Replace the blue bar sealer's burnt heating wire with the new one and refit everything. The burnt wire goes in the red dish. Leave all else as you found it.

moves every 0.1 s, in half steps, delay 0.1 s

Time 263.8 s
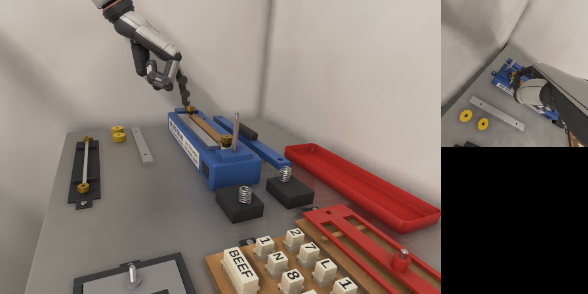C522 R457540418491600497592509539000t547611634i540656672m508557591r486554583l469553577e392472308

R500502498
R498502498
R498502502
R499500506
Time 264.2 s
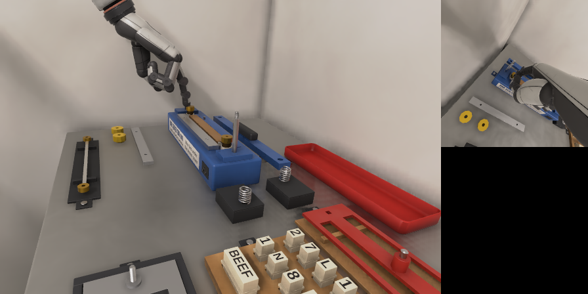C522 R458541418491600497592509539000t547611634i540656672m508557591r486554583l469553577e392472308

R499500508
R497498510
R497498510
R497498510i501499500
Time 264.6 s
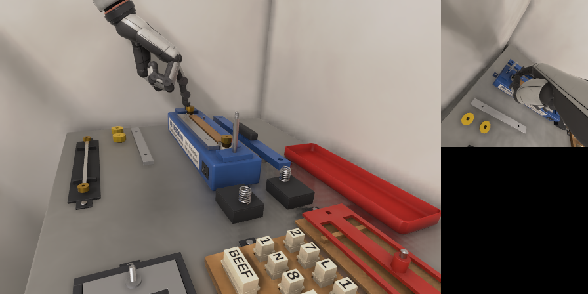C522 R457541421492600497592509539000t547611634i540656672m508557591r486554583l469553577e393473310

R497494506
R496484500
R494476495i500501500
R494474495
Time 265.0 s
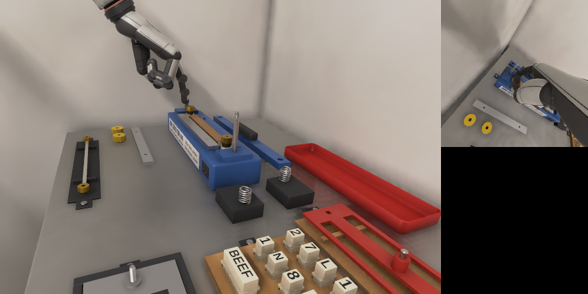C522 R456539422492600497592509539000t547611634i541655673m508557591r486554583l469553577e393473311

R496482496
hold
hold
hold
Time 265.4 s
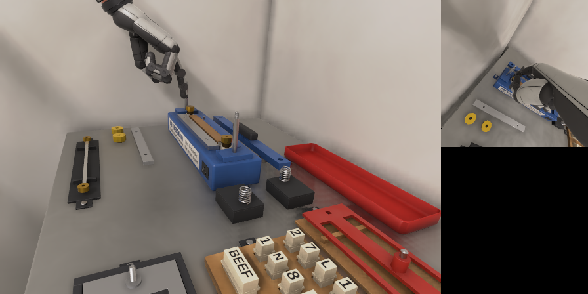C522 R456536422492600497592509539000t547611634i541656672m508557591r486554583l469553577e393473311

Rt500498503i499499500
Rt498479522i494498502m500500502
Rt491439543i489496503m501502507r500500502l501501501
Rt484403540i488492504m501502510r500501505l501500502
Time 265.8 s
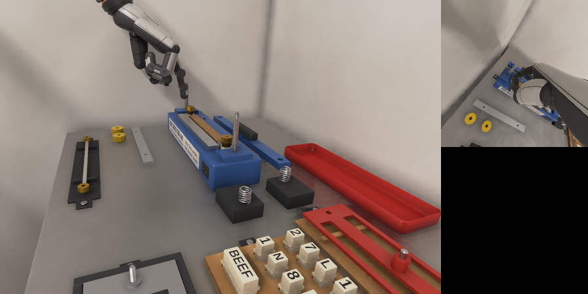C522 R456536422492600497592509539000t546599648i537656674m508557592r486554584l469553577e393473311

Rt481401519i490493502m501501508r500503508l501502506
Rt484439502i491496501m500503507r500503507l501501505
Rt490468495m500503505
Rt495487496r500501502l501501502
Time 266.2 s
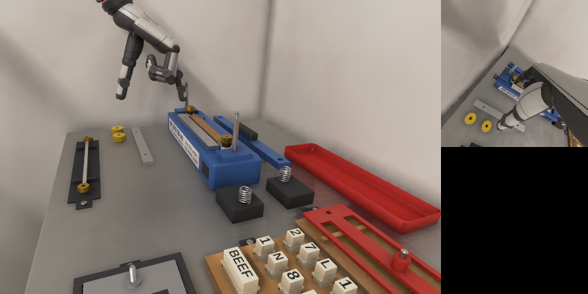C522 R456537422491600497592509539089t525494678i523649676m509560603r486556592l470554583e393473311

Rr500501502l500501501
R502498496t499506500i500495501l500501501
R509498493t500513501i500489502r500500501
R513500489502502498500t500515501i500488501
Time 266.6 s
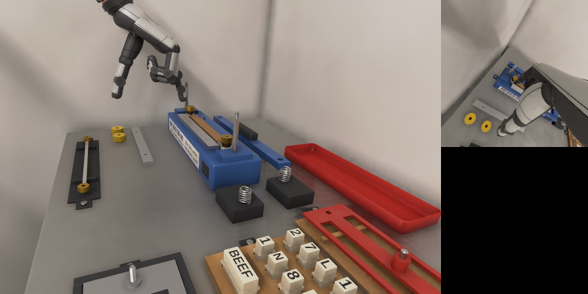C522 R456536421492600497592509539092t522490676i522645677m509562605r486557594l469555585e393473311

R515500489t500512500i500487500
R513500489t500512500i500488500
R513500489502502500500t500513500i500487500
R513500489t500513500i500487500
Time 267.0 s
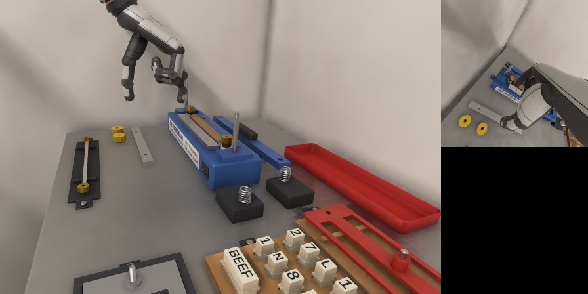C522 R459537420492600498592508538066t522507677i522627678m509562605r486557594l470556585e393473310

R513500489502500498500t500511500i500488500
R513500489502500498500t500509496i500488492
R513500489502502498500t500508490i500488485
R513500489502502500500t501509482i502488480
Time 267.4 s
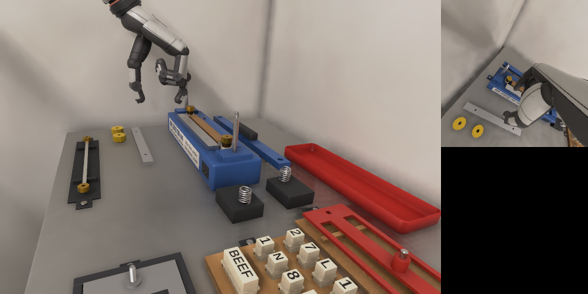C522 R462537418493600499592507537042t522522675i522609673m509562605r486557594l470556585e393472308

R513500489502502500500t500506487i502490487
R513500489t501503491i502490494
R513500489502500498500t501507494i500497499
R513500489t501508495i500496499
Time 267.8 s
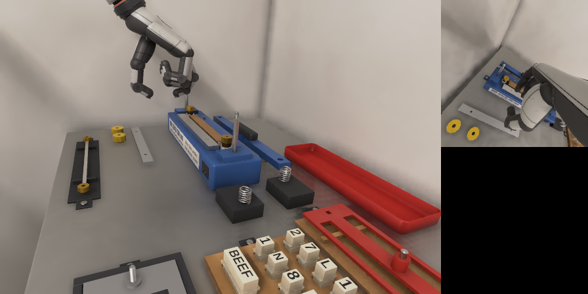C522 R465538416493600501593507537027t523530659i524596657m509562605r486557594l470556585e393472307

R513500489502502498500t499500501
R515500491t500501502i501494498m500500498r500500497l501500498
R513500489502502500500t500500499i500499500m500500501r499500500l501500500
R513502489502502500500t501502497m500500501r500500501
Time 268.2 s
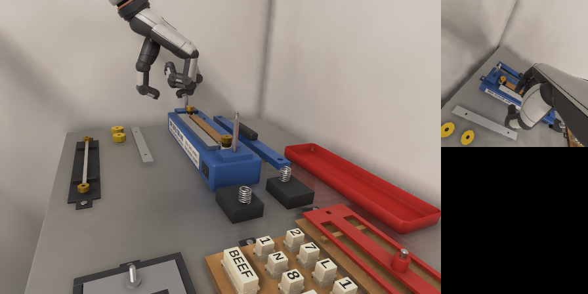C522 R468538415494600502593505536021t523534657i525592655m509562604r486557593l470556584e393472306

R513500489t501501498r500500501l500500501
R513500491502500498500t501502499i500499500
R513500489t501506498i501495498m500500498r500500498l500500498
R513500489502502500500t500503500i500500501m500501500r500500501l501500500
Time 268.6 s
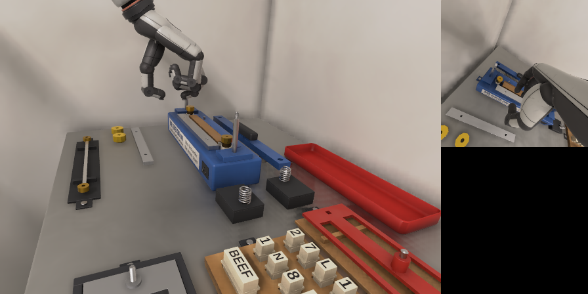C522 R471539413494600503593505535019t524537654i524593656m509561605r486557594l470555585e393472305

R513500489502502500500i500501501m500500501r500500501
R513502491502502498500t500500501r500500501l500500501
R513502489
R513500489502502500500
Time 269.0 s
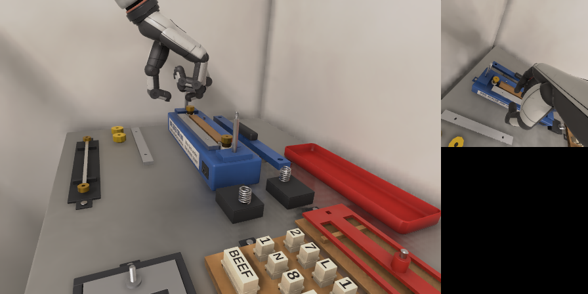C522 R474539411494600505594504534016t524540655i525593657m509561606r486557594l470555585e393472305

R513500489
R513500489502500498500
R513500489502500498500
R513500491502502498500
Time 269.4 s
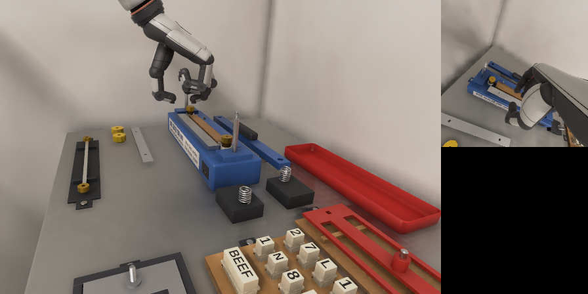C522 R477540409495600506594503534016t524540655i525593657m509561606r486557594l469555585e393472304

R513500491
R513500489502502500500
R513500489
R513500489502500498500
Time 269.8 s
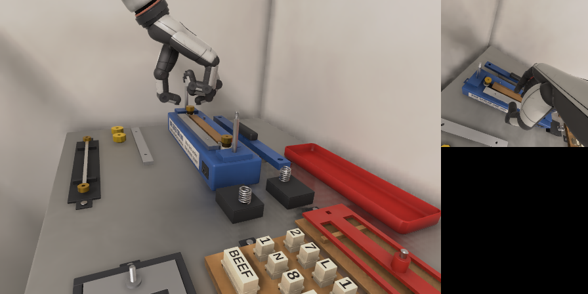C522 R480540408495600508595503533016t524540655i525593657m509561606r486557594l469555585e393472304

R513500491502500498500
R513500489502502498500
R513500489
R513500489502502500500
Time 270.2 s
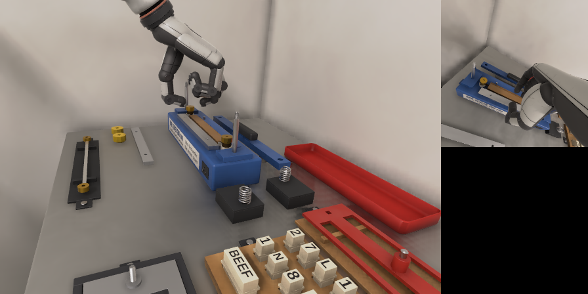C522 R483540406496600509595501532016t524540655i525593657m509561606r486557594l469555585e393472303

R513500491
R513500491502500498500
R511500491502502498500
R509500491
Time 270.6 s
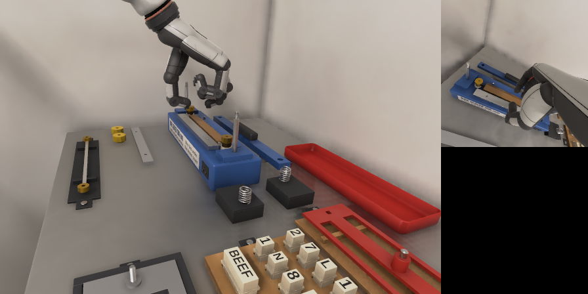C522 R486541404496599510595501531016t524540655i525593657m509561606r486557594l469555585e393472303

hold
hold
hold
hold
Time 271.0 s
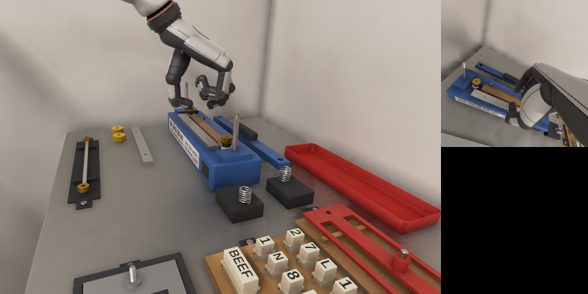C522 R487541404496599510595500531016t524540655i525593657m509561606r486557594l469555585e393472303

hold
R482496502500498500500
R461494508498496502500
R442494514494496501500
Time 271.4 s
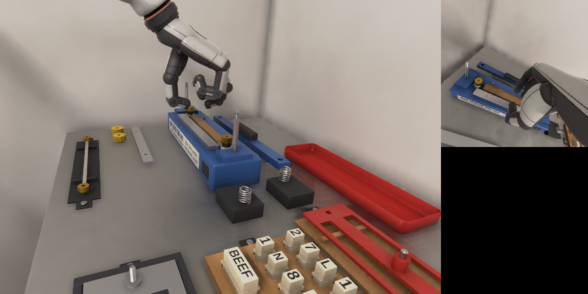C522 R484541405496599510595501532016t524540655i525593657m509561606r486557594l469555585e393472302

R428494519490494503500
R418492520490492503500
R418490520490494503500
R420492520489494505500
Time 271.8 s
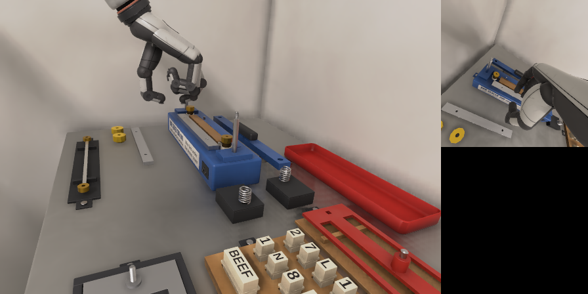C522 R469539408495600503593504535016t524540655i525593657m509561606r486557594l469555585e390471301

R430494519491494505500
R448496513494494503500
R465496507496496504500
R484498502
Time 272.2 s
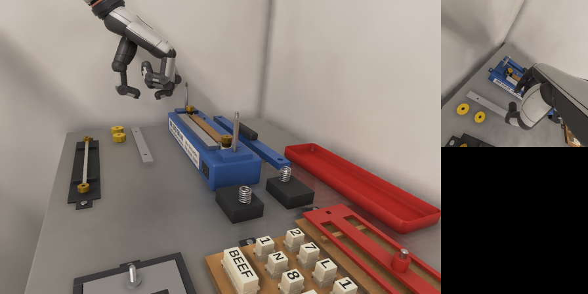C522 R456539412493600498592507538016t524540655i525593657m509561606r486557594l469555585e389471301

hold
hold
hold
Ri500501500
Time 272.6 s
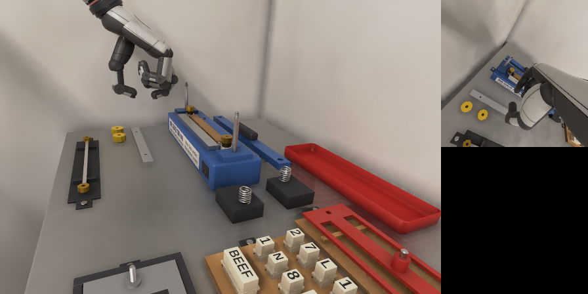C522 R454538412492600497592509539016t524540655i525593657m509561606r486557594l469555585e389471302

Rt518509503i498515506m500501503r500500502
Rt550533499i496549511m498517546r499500524l501499508
Rt565558482i504583498m496579573r494538568l495512543
Rt549576462i512586478m497641540r487611565l481559562
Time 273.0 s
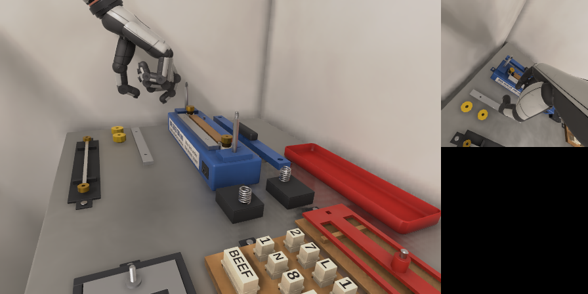C522 R454538412492600497592509539017t560559658i521627668m507567636r486555610l470554590e389471302

Rt509577450i515557471m500635489r491638520l472610530
Rt487552465i511524481r495606476l478598497
Rt489522481i505506494m501515488r502533483l492546485
Rt494501502i502496505m500486511r501503497l498510492
